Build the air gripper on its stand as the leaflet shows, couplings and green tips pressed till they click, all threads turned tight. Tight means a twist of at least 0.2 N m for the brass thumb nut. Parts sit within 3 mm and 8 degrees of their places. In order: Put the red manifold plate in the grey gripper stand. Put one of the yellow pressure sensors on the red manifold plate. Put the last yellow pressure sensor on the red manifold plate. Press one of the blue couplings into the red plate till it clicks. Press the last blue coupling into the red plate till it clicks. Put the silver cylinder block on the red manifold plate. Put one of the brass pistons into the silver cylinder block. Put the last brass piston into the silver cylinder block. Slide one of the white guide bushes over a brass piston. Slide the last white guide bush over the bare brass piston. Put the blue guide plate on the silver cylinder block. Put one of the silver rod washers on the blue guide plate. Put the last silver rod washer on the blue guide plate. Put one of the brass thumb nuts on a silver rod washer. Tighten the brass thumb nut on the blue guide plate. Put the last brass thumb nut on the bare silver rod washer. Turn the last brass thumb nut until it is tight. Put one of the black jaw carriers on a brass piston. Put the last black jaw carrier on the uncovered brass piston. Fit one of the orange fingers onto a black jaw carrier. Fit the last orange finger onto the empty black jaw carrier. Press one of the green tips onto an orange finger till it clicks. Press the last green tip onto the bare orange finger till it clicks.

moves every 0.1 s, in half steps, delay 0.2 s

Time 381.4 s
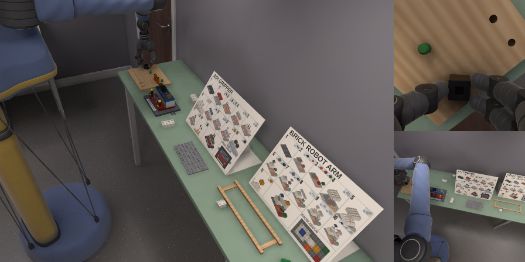C540 R425737697500600500406500533024t500477676i515523678m485522678e451603603

R512456466500494500500
R522454436500488500500e550460450
R531452412499480502500
R538450397499476502500
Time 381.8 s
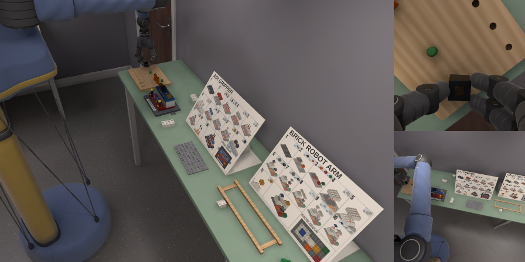C540 R427730692500600500405500530023t500477676i515522678m485522678e459596596

R540456391499474502500
R540460391497474500500
R540462391497474500500e552454411
R540464391497474500500
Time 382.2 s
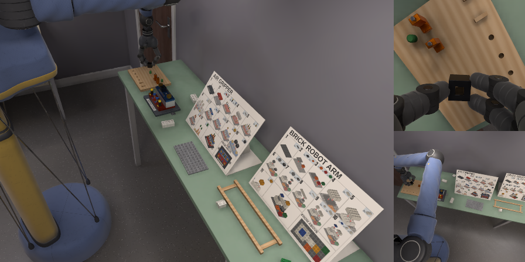C540 R435720669500600501401500512023t500477676i515522678m485522678e474587576

R541466390497474500500
R542470385497474500500
R543474384497474500500e537470392
R543480384497474500500e530472394
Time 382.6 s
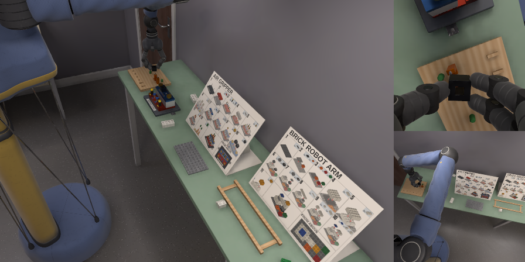C540 R445713645501600500400501492023t500477676i515522678m485522678e484578553

R543484387497474500500e527478389
R541494387497474500500e521488389
R540510391498474499500e517500391
R535528403500478500500e511514405
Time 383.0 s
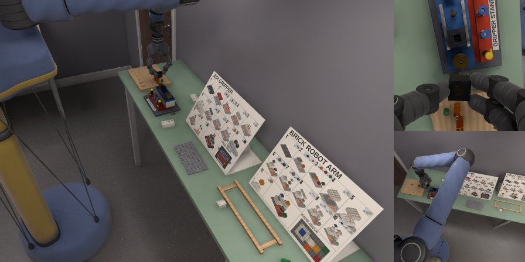C540 R455709620501600500404501473023t500477676i515522678m485522678e490572528

R525540433497484500500e508520438
R510542467497488500500e503524480
R500526490
hold
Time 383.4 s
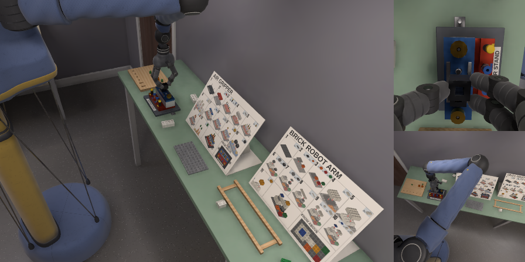C540 R462716602500600500409500458023t500477676i515522678m485522678e491576515

R497496500
hold
hold
hold
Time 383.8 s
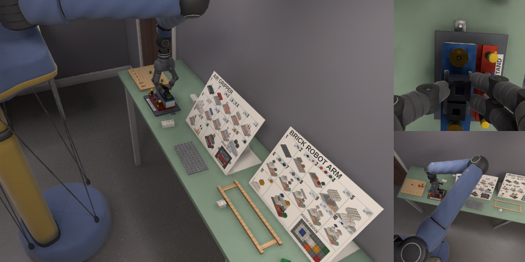C540 R462719601501600499410500457023t500477676i515522678m485522678e491576515

R502500504500502510500
R506502505500502520500
R506500502498502516500
R500500500
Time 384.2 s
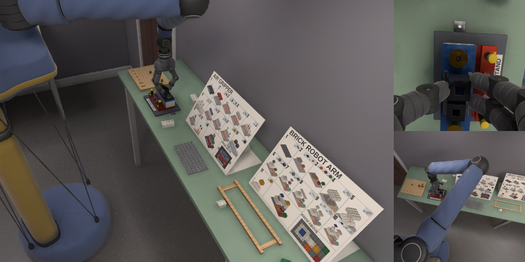C540 R463719601495600499409495458023t500477676i515522678m485522678e492577513

hold
R494500501
R496504499
R498508499
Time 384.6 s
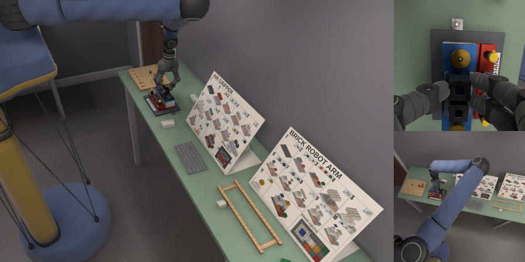C540 R463720601491600498410491458023t500477676i515522678m485522678e492578513

hold
R499500502501500498500
R497500500502500497500
R494500498503500492500
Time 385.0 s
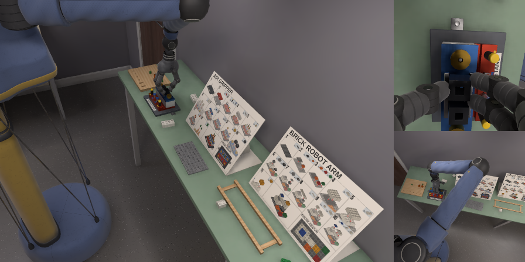C540 R463721601491600498410491458023t500477676i515522678m485522678e492579513

R492502497506500489500
R491504498506500489500
R494502498503500492500
hold
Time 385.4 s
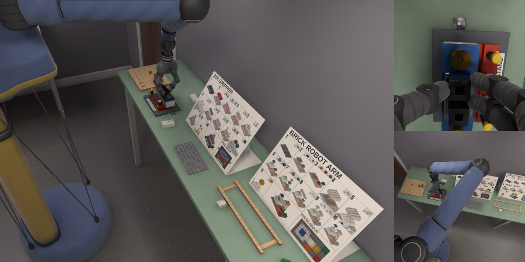C540 R463722601496600501409497458023t500477676i515522678m485522678e492580512

hold
Rt500511496i500492497m500491497
Rt500504499i500497499m500497499
Rt500499500i500501500m500501500
Rt500498500i500502500m500502500
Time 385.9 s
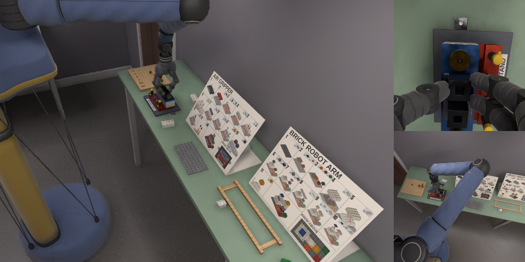C540 R463723601498600502409499458023t500477676i515523678m485522678e492580512

R497498500t500497500i500503500m500503500
hold
Rt500498500i500502500m500502500
hold
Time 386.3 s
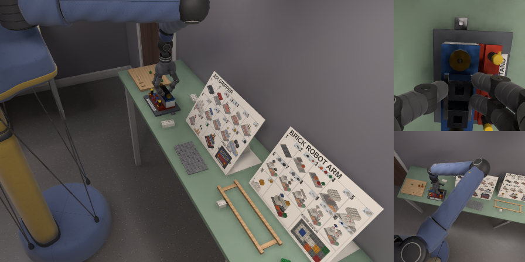C540 R463723601498600502409499458029t500474676i515525678m485525678e492580512

R497494500t500499500i500501500m500501500
R497478500t500499500
R497462500e499478492
R497472500
R496490499
